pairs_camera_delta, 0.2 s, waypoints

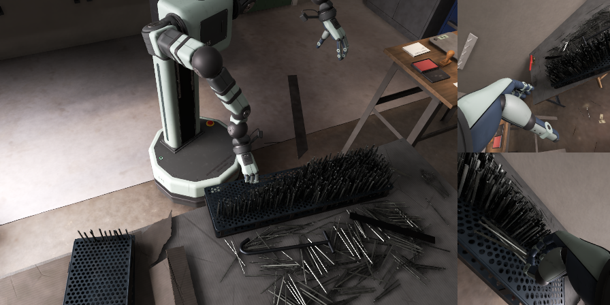R 84 101 1311, 6 71 70, 32 65 -69, 0, tips 15 32 90, 17 44 92, 5 36 56, -8 35 50. L 369 -369 1319, -4 64 76, -73 -54 42, 81, tips 13 10 103, 18 -89 104, 3 -89 105, -11 -90 102. Base. Camera 1161, 4 -65 -76

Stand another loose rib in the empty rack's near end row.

R: position x=+18 y=-10 z=-24 rotation rx=-9.0 ry=-15.4 rz=+0.5 thumb thumb_x=+1 thumb_y=+4 thumb_z=-2 index index_x=+0 index_y=-4 index_z=-2 middle middle_x=+0 middle_y=+0 middle_z=+0 ring ring_x=+0 ring_y=+0 ring_z=+0 | L: position x=-1 y=+0 z=+0 rotation rx=-0.1 ry=+0.0 rz=+0.0 | base forward=+0 left=+0 turn_left=+0.0
